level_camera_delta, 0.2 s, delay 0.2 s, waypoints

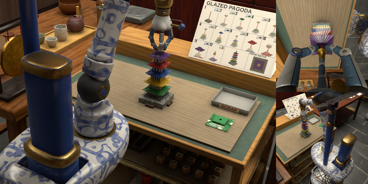R 123 707 1606, 0 100 -1, -87 0 -49, 20, tips 0 -19 146, 15 8 146, -16 9 147. Base. Camera 1777, 2 50 87, 100 -4 0

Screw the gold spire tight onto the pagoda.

R500499500500540500485t500515493i480488488m521488486 B500500500
